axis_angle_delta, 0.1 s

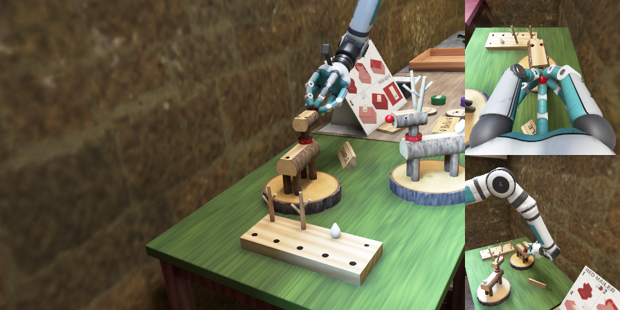R 588 -10 208, 6 88 -47, 59 -41 -70, 14, tips 0 -14 145, 14 -5 146, 9 12 146, -9 12 146, -15 -4 146. Base. Camera 32 999 544, 61 -70 -36, -78 -61 -13

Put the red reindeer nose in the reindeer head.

position: -0.1 0.7 -0.3; rotation: -0.19 -0.27 -0.94 0.5; gripper: 0.0; thumb: 0.0 1.4 -0.9; index: -2.2 0.8 -1.5; middle: -1.0 -1.8 -1.2; ring: 1.1 -1.9 -1.3; little: 1.9 0.9 -1.3
base: 0.0 0.0 0.0
